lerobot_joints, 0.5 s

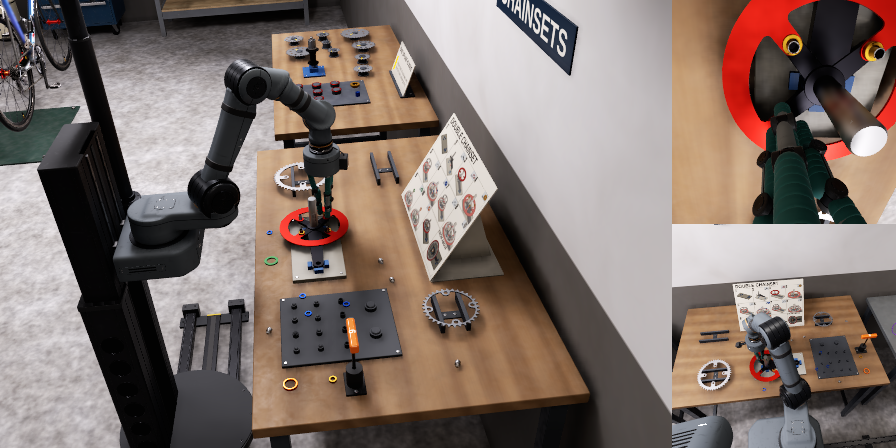R joints 3 -32 20 116 -13 51 58, 496 147 53, 0 1 -100, -67 -74 0, 16. Torso joints 718. Base. Camera 448 -1403 1070, 4 82 -57, 100 -8 -5
{"j1.pos": 3.1, "j2.pos": -31.9, "j3.pos": 20.3, "j4.pos": 116.0, "j5.pos": -12.9, "j6.pos": 50.9, "j7.pos": 57.5, "grip.pos": 12, "t1.pos": 717.7, "forward.pos": 0.0, "left.pos": 0.0, "turn_left.pos": 0.0}

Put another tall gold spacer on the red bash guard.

{"j1.pos": 3.2, "j2.pos": -32.0, "j3.pos": 21.2, "j4.pos": 116.8, "j5.pos": -12.2, "j6.pos": 48.7, "j7.pos": 58.1, "grip.pos": 9, "t1.pos": 717.7, "forward.pos": 0.1, "left.pos": 0.2, "turn_left.pos": 0.0}
